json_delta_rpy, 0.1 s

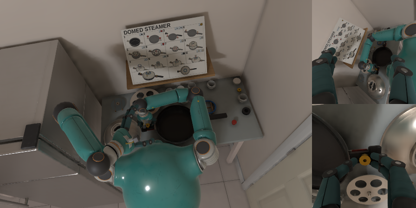R 347 44 947, -2 -1 -100, 4 100 -1, 31, tips 0 -24 146, 12 23 147, -12 24 147. L 103 10 1434, 70 -55 -45, -67 -29 -68, 126, tips 0 75 145, 12 -74 147, -12 -74 147. Base. Camera -279 -93 2178, 53 5 -85, -11 -99 -12

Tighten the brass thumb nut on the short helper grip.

{}
